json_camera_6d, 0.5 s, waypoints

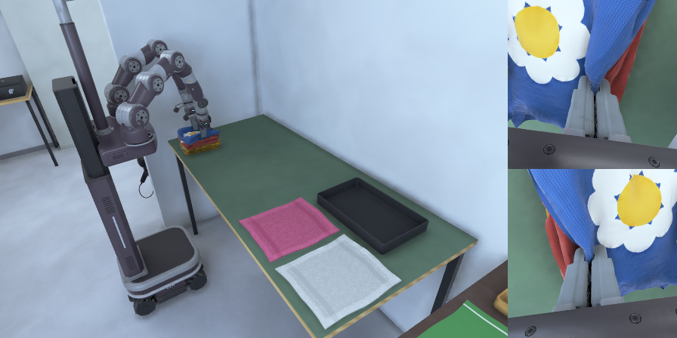R -287 -196 1818, -6 72 69, -50 -62 60, 7. L -348 -245 1906, 21 93 31, -46 -19 87, 6. Base. Camera 1629, -7 -85 -52
{"right": {"position": [-0.287, -0.196, 1.818], "rotation": [-0.866, 0.308, -0.395, -0.497, -0.624, 0.602], "gripper": 0.007}, "left": {"position": [-0.348, -0.245, 1.906], "rotation": [-0.864, 0.321, -0.388, -0.460, -0.188, 0.868], "gripper": 0.006}, "base": [0.000, 0.000, 0.000]}

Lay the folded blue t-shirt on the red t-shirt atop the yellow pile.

{"right": {"position": [-0.283, -0.191, 1.813], "rotation": [-0.866, 0.307, -0.395, -0.499, -0.590, 0.635], "gripper": 0.030}, "left": {"position": [-0.351, -0.248, 1.912], "rotation": [-0.864, 0.320, -0.389, -0.470, -0.230, 0.852], "gripper": 0.029}, "base": [0.000, 0.000, 0.000]}
